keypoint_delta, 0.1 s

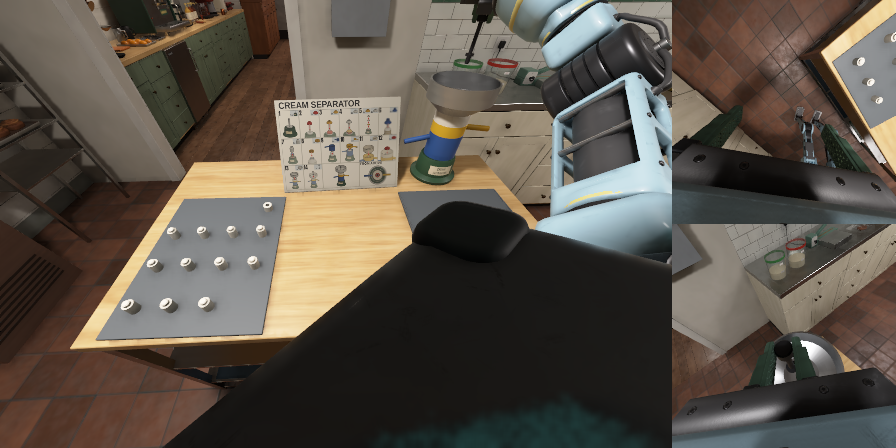R 366 66 757, 37 57 73, 89 -1 -45, 23. L -567 216 -42, 0 100 0, 77 0 64, 110. Base. Head -40 48. Camera 1376, 0 74 67, 100 0 0

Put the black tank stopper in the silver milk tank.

R514536506508499497497499502 L500500500
